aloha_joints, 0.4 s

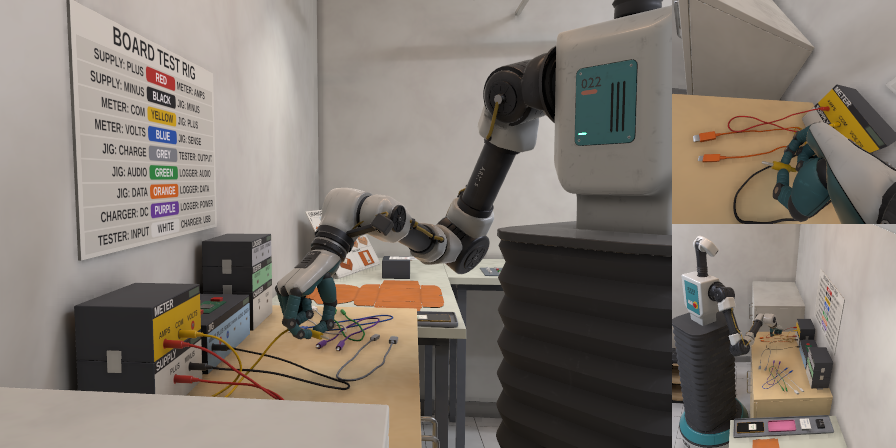R joints -15 33 130 27 -71 19, 372 -287 953, 0 11 -99, 100 7 1, 0, tips 17 36 106, 19 56 108, 7 45 63, -10 43 56, -22 42 51. Torso joints 449. Base. Camera 823 428 1198, -57 -82 -8, -82 57 -1
[-0.259, 0.574, 2.263, 0.478, -1.242, 0.338, 0.00, 0.017, 0.036, 0.106, 0.019, 0.056, 0.108, 0.007, 0.045, 0.063, -0.010, 0.043, 0.056, -0.022, 0.042, 0.051, 0.449, 0.000, 0.000, 0.000]

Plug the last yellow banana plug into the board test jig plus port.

[-0.142, 0.248, 2.281, 0.024, -1.507, 0.582, 0.00, 0.018, 0.045, 0.101, 0.020, 0.047, 0.103, 0.007, 0.045, 0.063, -0.010, 0.043, 0.056, -0.022, 0.042, 0.051, 0.449, 0.000, 0.000, 0.000]
